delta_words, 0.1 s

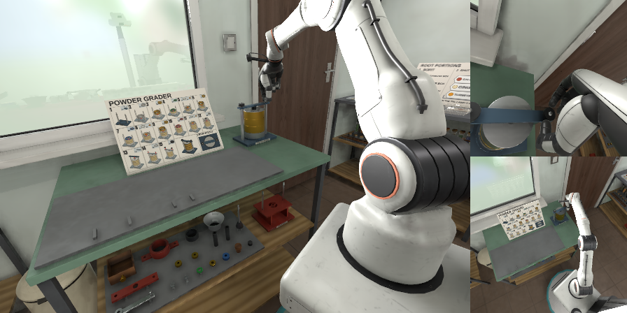R 140 212 1061, 2 100 -1, -7 1 100, 19, tips 24 38 155, 24 95 157, 9 62 105, -14 57 94, -30 55 85. Base. Camera 392, -2 43 90, 100 6 0

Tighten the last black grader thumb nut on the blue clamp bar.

R right 1 away 2 ccw 14 tipleft 1t500500500i500500500m500500500r500500500l500500500 B500500500
